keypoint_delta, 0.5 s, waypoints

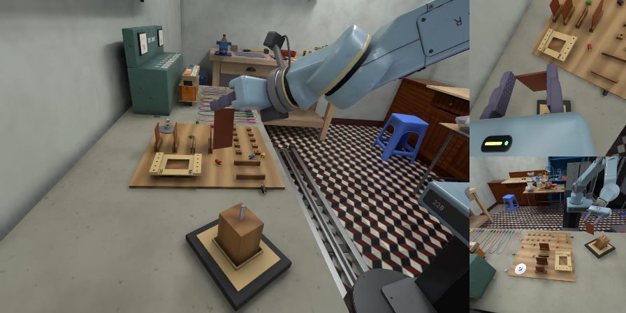R 18 135 416, -67 49 55, 70 19 69, 48. Base. Camera 377, 5 51 86, 100 -9 0

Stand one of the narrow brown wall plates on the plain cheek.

R554563321524474556522450535 B500500500
